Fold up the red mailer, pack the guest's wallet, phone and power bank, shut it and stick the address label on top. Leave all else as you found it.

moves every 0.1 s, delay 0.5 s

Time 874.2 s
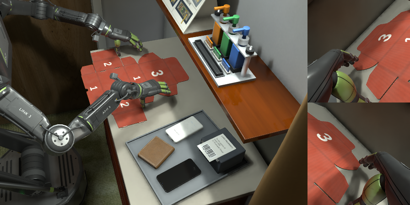C546 R504738483527594521574466557096t516488623i521606624m504606625r487607622l472604602e427704399 L473739563534594499406534505096t515511623i521394624m504394625r487393622l472396602e363701593

Rt502498500e498500498
hold
R499499501t502498499
Rt500499499 Lt499499501
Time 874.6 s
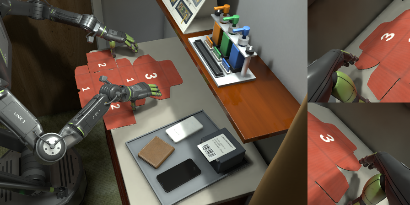C546 R495738478527594521574466557096t517488622i521606624m504606625r487607622l472604602e422705391 L468739560534594499406534505096t515512623i521394624m504394625r487393622l472396602e359702594

hold
R499499500t500500499
Rt500501500 L499499500
R500499500t500500501
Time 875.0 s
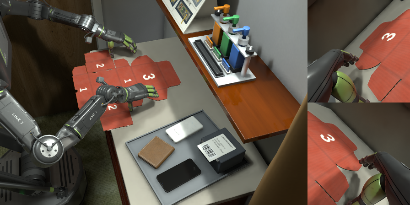C546 R493739478527594521574466557096t517488623i521606624m504606625r487607622l472604602e421705389 L467739560534594499406534505096t516513622i521394624m504394625r487393622l472396602e358702594

hold
Rt500499501
Rt498500500
R499497500 L499497500
